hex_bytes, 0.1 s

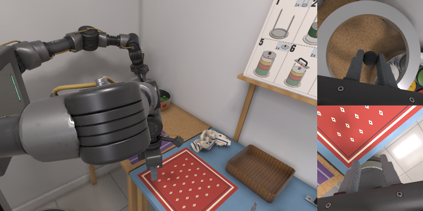R 7 510 448, 9 100 2, 19 0 -98, 36. L -86 492 1216, 18 92 35, 89 0 -45, 25. Base. Camera 1418, 2 49 87, 100 -5 0

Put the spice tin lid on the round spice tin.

800800800800800800AB47769117D9800800800FF4800800800
